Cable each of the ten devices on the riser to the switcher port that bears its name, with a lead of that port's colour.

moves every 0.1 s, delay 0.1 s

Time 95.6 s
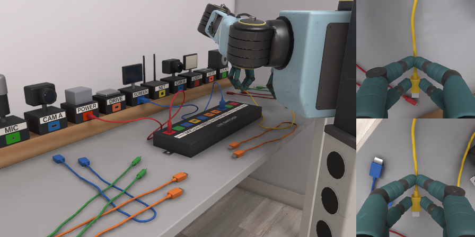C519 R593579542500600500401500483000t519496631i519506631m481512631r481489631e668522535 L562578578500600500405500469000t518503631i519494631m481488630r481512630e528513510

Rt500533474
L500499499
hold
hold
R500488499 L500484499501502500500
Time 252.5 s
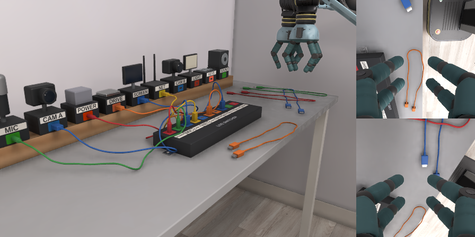C519 R598554556500600500597501478031t519476631i519524631m481524631r481476631e670499581 L601550520499600491579496439032t518524631i519476631m481476631r481524631e576482451

R520549516e517519514 L568548528507468500500
R517544513e514517511 L560555524506472500500
R512538510e508514507 L550558520505477500500
R508530506 L536552514504484499500
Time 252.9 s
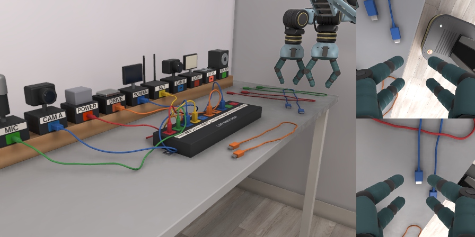C519 R605571562500600500598500478031t519476631i519524631m481524631r481476631e677507587 L624568530499600497596500471032t518524631i519476631m481476631r481524631e588483471

R505522504 L524541509
R503514501500500500500 L513526504
hold
R501502499 L503505500
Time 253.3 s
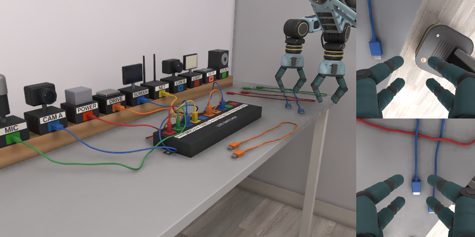C519 R606577563500600500598500478031t519476631i519524631m481524631r481476631e678509588 L630578532500600499598500478032t518524631i519476631m481476631r481524631e591486477

hold
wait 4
R500499498 L499500499
R499499497 L498500498
hold
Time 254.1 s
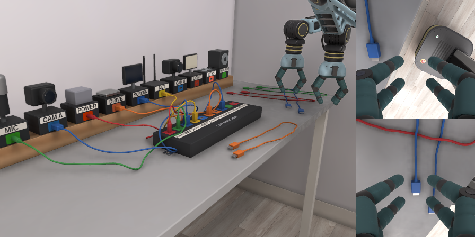C519 R606577563500600500598500478031t519476631i519524631m481524631r481476631e678509588 L630579532500600500598500478032t518524631i519476631m481476631r481524631e591487477

hold
hold
hold
R501512499500499500500
R501524499
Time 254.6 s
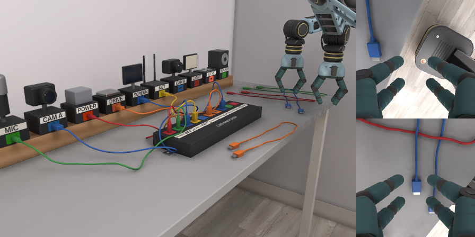C519 R606577563500600500598500478031t519476631i519524631m481524631r481476631e677509587 L629579532500600500598500478032t518524631i519476631m481476631r481524631e591487477

R501533499
R501533499
R501528499
R501521499e495507499
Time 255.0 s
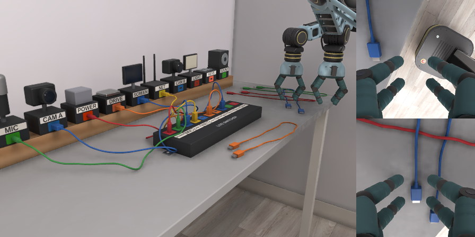C519 R606585563500600500598500479031t519476631i519524631m481524631r481476631e676513588 L629579532500600500598500478032t518524631i519476631m481476631r481524631e591487477

R501513499
hold
hold
hold
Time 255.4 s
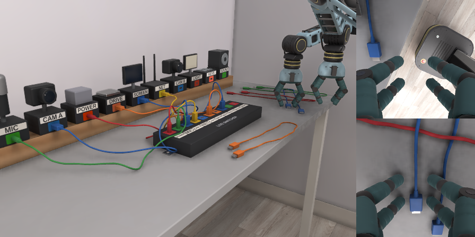C519 R606590563500600500598500479032t519476631i519524631m481524631r481476631e676515588 L629579532500600500598500478032t518524631i519476631m481476631r481524631e591486477

hold
Rt500506500i500495500m500495500r500506500
R500501499
Ri500495500
Rt500506500i500495500m500495500r500506500
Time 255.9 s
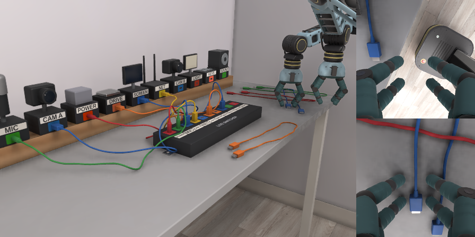C519 R606590563499600500598501479025t519480631i519521631m481522631r481479631e676515588 L629579532500600500598500478032t518524631i519476631m481476631r481524631e591487477

Rt500506500i500495500m500495500r500506500
Rt500506500i500495500m500495500r500506500
Rt500506500i500495500m500494500r500506500
R501501499t500506499i500495500m500499499r500501499
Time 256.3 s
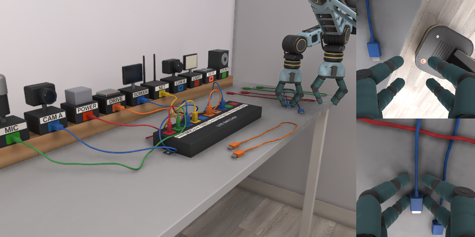C519 R606590563499600500598501479013t519486631i519515631m481518631r481484632e676515588 L629579532500600500598500478032t518524631i519476631m481476631r481524631e591487477

Rt500506499i500495500m500500499
Rt500505500i500495500
Rt500504500i500495500r500501500
Rt500505500i500495500
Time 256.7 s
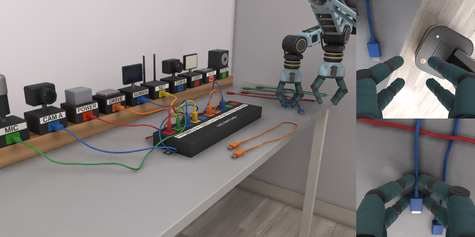C519 R606590563500600500598500479001t519493631i519510631m481518631r481484631e676515588 L629579532500600500598500478032t518524631i519476631m481476631r481524631e591487477

Rt500506500i500494500
Rt500507496i500489495m500490497r500510496
Rt500521487i500469481m500470485r500531484
Rt500532476i500455462m500456469r500544467
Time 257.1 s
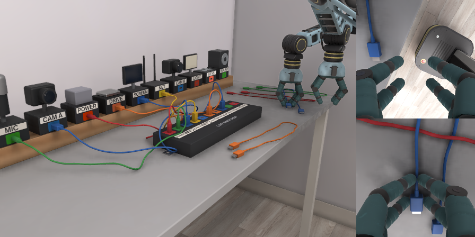C519 R606590563500600500598500479001t519493632i519510632m481517631r481485631e675514588 L629579532500600500598500478032t518524631i519476631m481476631r481524631e591487477

Rt500535473i500453456m500453463r500546461
Rr500545462
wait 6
R500499499
R500495499
R496487502 L494499504
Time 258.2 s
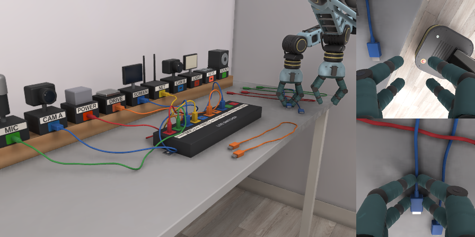C519 R606590563500600500598500479000t519494631i519509632m481516630r481487631e676514588 L629579532500600500598500478032t518524631i519476631m481476631r481524631e591487477

R489477508 L485497512
R477472518 L473496523
R463473531 L462494532e493515505
R457479536 L459494534e495515506
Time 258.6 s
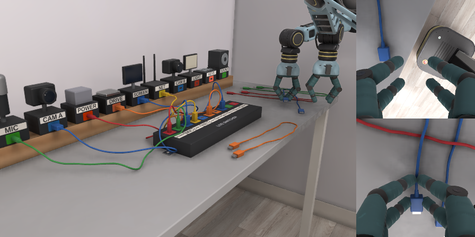C519 R602584566500600500598500479000t519494631i519509632m481516630r481487631e675513587 L624578537500600500598500478032t518524631i519476631m481476631r481524631e590488477

R460485534 L463495531
R471490525 L473496522
R484493514
R493496505
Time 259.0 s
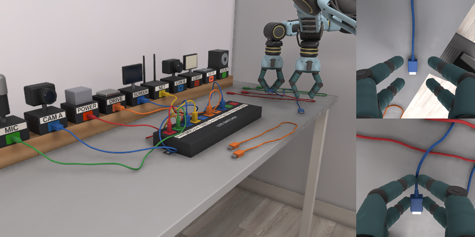C519 R590579577500600499598499479000t519494631i519509632m481516630r481487631e666514582 L613577546501600499598499478032t518524631i519476631m481476631r481524631e589493480

hold
hold
R500500499
L500500499
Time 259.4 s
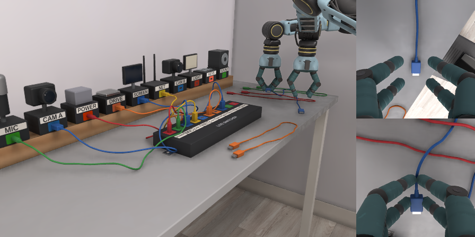C519 R589579578500600500598500479000t519494631i519509632m481516630r481487631e665514582 L612577547500600500598500478032t518524631i519476631m481476631r481524631e589493480

L500500499
L500502499
L501512499
L501524500
L502532500500501500500
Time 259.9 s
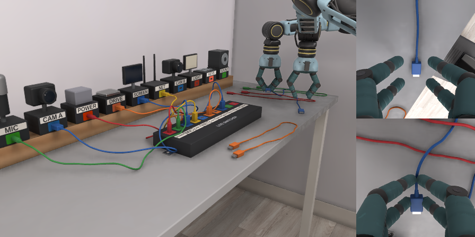C519 R589579578500600500598500479000t519494631i519509632m481516630r481487631e665514582 L612578547500600500598500478032t518524631i519476631m481476631r481524631e589494480

L501534499
L501529498
L501522498
hold
